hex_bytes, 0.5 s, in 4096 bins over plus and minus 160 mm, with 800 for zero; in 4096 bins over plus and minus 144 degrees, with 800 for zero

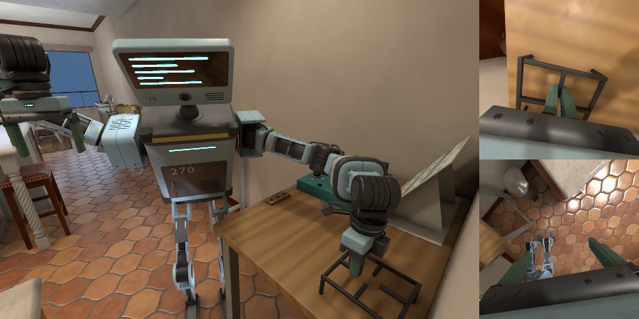R -454 147 490, 0 100 0, -98 0 -21, 110. L 267 430 384, 0 100 0, 79 0 61, 8. Base. Camera 1343, -1 35 94, 100 2 0

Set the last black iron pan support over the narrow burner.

8008008008008008000009889405408027FF800FFF800800800
